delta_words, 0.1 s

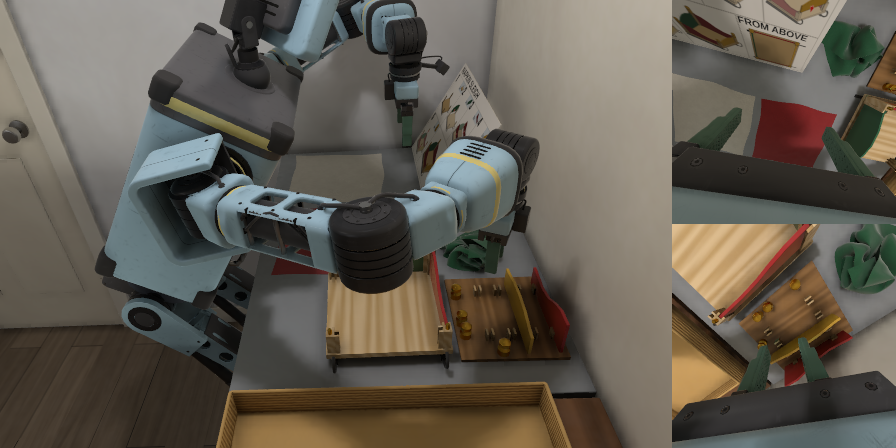R 242 603 715, -1 100 0, 45 1 89, 39. L 120 516 1091, -1 100 1, -1 1 -100, 110. Base. Camera 1527, -4 58 81, 100 7 0

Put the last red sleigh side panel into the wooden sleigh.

R right 8 down 1 near 7 cw 10 L right 0
